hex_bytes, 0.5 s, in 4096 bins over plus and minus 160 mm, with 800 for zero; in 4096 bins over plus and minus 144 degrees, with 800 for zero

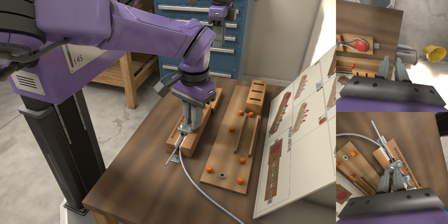R 42 408 498, 0 100 0, -72 0 69, 12. L 152 329 809, 0 100 0, 43 0 90, 20. Base. Camera 472, -3 60 80, 100 5 0

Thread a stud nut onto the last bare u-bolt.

8427948027FF7FFB1CFFF800800800800800800C93800800800
